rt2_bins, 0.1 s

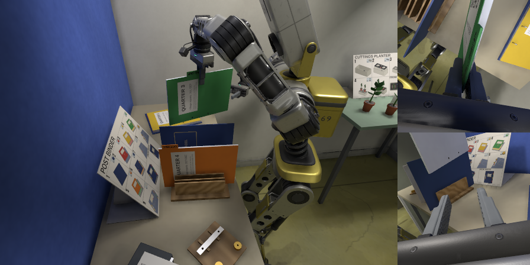R 277 -325 997, 48 88 -1, 88 -48 0, 40. L 381 -47 1191, 5 -4 -100, 61 -79 6, 7. Base. Camera 220 776 1540, 17 -79 -59, -98 -19 -2

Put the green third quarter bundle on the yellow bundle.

0 128 128 128 128 128 128 163 127 115 113 129 130 142 254 128 128 128
